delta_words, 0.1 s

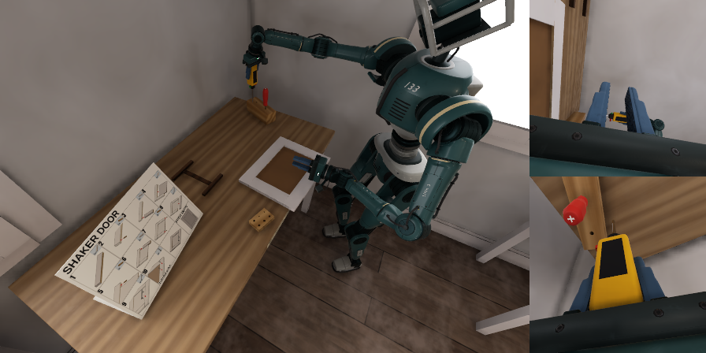R -56 641 1254, -16 98 15, -67 0 -74, 42. L 148 757 746, -91 -3 42, 4 -100 0, 22. Base. Camera 1719, 2 75 66, 100 -2 0

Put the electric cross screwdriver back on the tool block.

R right 7 down 9 away 36 cw 4 tipleft 1 close 10 L right 0 B500500500
